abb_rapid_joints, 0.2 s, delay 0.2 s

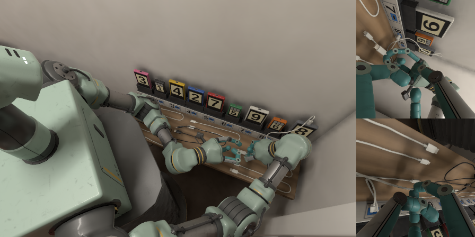R joints 49 10 -32 61 101 -129 -50, 552 -99 861, -20 34 -92, -51 77 39, 11, tips 0 28 100, 6 1 141, -7 0 140. L joints 34 7 -81 109 -5 -105 -26, 500 -66 955, 96 -11 -26, 26 71 66, 10, tips 0 0 146, 16 -10 108, -17 -10 108. Torso joints 449. Base. Camera 206 -245 1705, 17 45 -88, 90 -44 -5
T_ROB_R: MoveAbsJ [49.0,10.5,-31.9,60.5,100.6,-129.3,-50.1], vmax, fine, tool0;
T_ROB_R: g_MoveTo 11.1;
T_ROB_R: Set_thumb [0.0,27.7,99.6];
T_ROB_R: Set_index [6.5,0.7,140.9];
T_ROB_R: Set_middle [-6.6,0.1,140.3];
T_ROB_L: MoveAbsJ [33.5,7.4,-80.7,108.8,-5.3,-105.0,-26.0], vmax, fine, tool0;
T_ROB_L: g_MoveTo 9.7;
T_ROB_L: Set_thumb [0.0,-0.4,146.5];
T_ROB_L: Set_index [16.3,-9.5,108.4];
T_ROB_L: Set_middle [-16.5,-9.6,107.9];
Set_torso [448.8];
Set_base [0.0,0.0,0.0];

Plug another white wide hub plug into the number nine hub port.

T_ROB_R: MoveAbsJ [45.9,11.3,-28.2,65.5,94.8,-118.4,-39.4], vmax, fine, tool0;
T_ROB_R: g_MoveTo 0.0;
T_ROB_R: Set_thumb [0.0,27.7,100.3];
T_ROB_R: Set_index [-3.3,-0.5,135.7];
T_ROB_R: Set_middle [2.5,-0.2,135.3];
T_ROB_L: g_MoveTo 10.0;
T_ROB_L: Set_index [16.5,-9.8,108.9];
T_ROB_L: Set_middle [-16.4,-9.6,107.8];
Set_base [0.1,0.0,0.0];
